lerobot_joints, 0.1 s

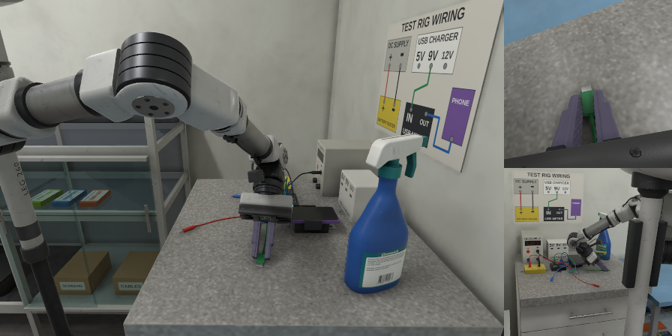R joints 16 107 -125 92 -85 102 164, 725 32 15, -8 -74 -67, -99 11 0, 15. Torso joints 663. Base. Camera 737 -463 373, -6 94 -34, 100 6 0
{"j1.pos": 15.7, "j2.pos": 106.6, "j3.pos": -124.9, "j4.pos": 92.1, "j5.pos": -85.2, "j6.pos": 102.0, "j7.pos": 164.4, "grip.pos": 13, "t1.pos": 663.4, "forward.pos": 0.0, "left.pos": 0.0, "turn_left.pos": 0.0}

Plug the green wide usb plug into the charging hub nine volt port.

{"j1.pos": 16.2, "j2.pos": 107.7, "j3.pos": -124.2, "j4.pos": 92.7, "j5.pos": -84.4, "j6.pos": 102.5, "j7.pos": 164.0, "grip.pos": 0, "t1.pos": 663.2, "forward.pos": 0.0, "left.pos": 0.0, "turn_left.pos": 0.0}
